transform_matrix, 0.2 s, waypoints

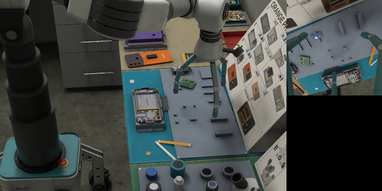R 576 -212 68, 0 0 -100, -76 -65 0, 161, tips 0 -87 199, 76 43 200, -76 44 200. Base. Camera 343 -1325 958, 3 78 -62, 100 -5 0
matrix: 0.652 -0.758 0.000 0.576 -0.758 -0.652 0.001 -0.212 -0.001 -0.001 -1.000 0.068; gripper: 0.161; thumb: 0.000 -0.087 0.199; index: 0.076 0.043 0.200; middle: -0.076 0.044 0.200
base: 0.000 0.000 0.000

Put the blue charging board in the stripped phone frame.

matrix: 0.433 -0.902 0.000 0.579 -0.902 -0.433 0.002 -0.207 -0.002 -0.001 -1.000 0.073; gripper: 0.143; thumb: 0.000 -0.075 0.199; index: 0.066 0.039 0.200; middle: -0.067 0.039 0.200
